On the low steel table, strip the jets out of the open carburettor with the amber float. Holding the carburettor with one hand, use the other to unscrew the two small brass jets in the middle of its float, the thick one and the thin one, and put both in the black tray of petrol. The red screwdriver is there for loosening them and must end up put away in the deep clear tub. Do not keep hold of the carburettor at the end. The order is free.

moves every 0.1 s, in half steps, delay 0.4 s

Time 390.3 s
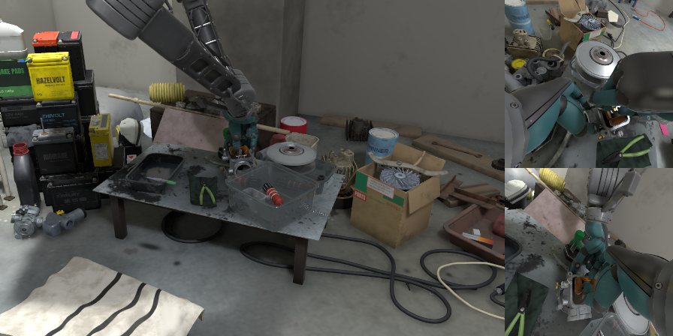C527 R494635539500600500523500597004t518533606i518561608m507543571r490540562e447531461 L492644549475566429412454489017t516476625i515433625m507455563r490457556e444525609

R496502500500526500500
R496500503502528501500
R498500504502534501500
R498500499500540500500 Lt500491498m500500499
R499500497498544499500
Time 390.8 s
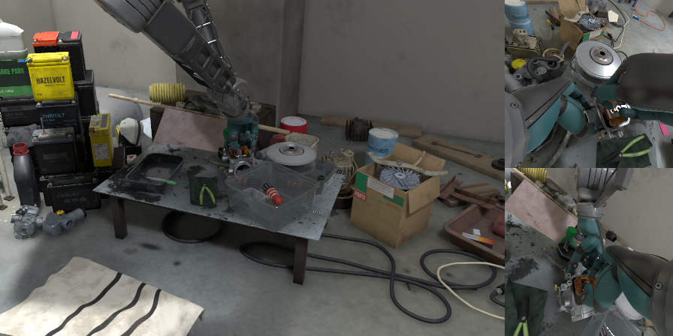C527 R494635539500600499543500590004t518533606i518561608m507543574r490540566e450527459 L492644549475566429412454489017t516476625i515433625m507455563r490457556e444525609

R502502496498546499500
R500502500501558498500e442550509
R497500501501574498500e442546523
R496500500499584497500
R495500502499586497500e455532556
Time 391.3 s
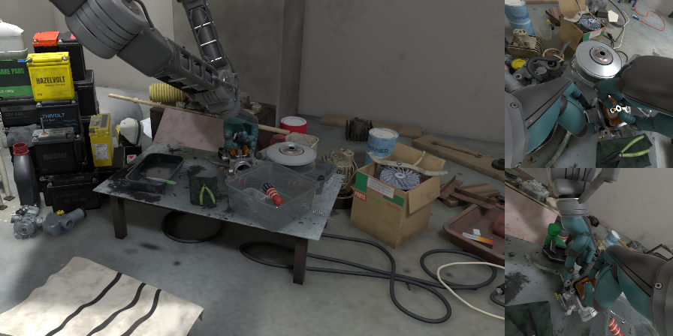C527 R493635539499600500573501569004t518533606i518561608m507543574r490540566e437540455 L492644548475566429412454489017t516476625i515433625m507455562r490457556e444525609

R496500503500584500500
R498500504500580500500
R496500503498554499500
hold
hold
